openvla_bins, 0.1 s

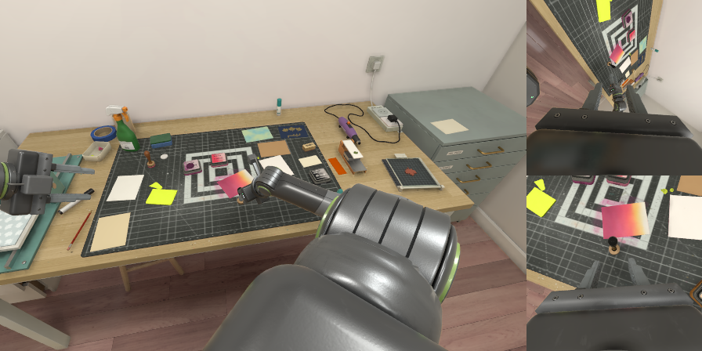R -49 65 887, -34 24 91, 83 -38 41, 50. L -379 18 546, 45 7 89, 15 -99 0, 44. Camera 764, 0 -72 -69

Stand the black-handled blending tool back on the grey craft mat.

done
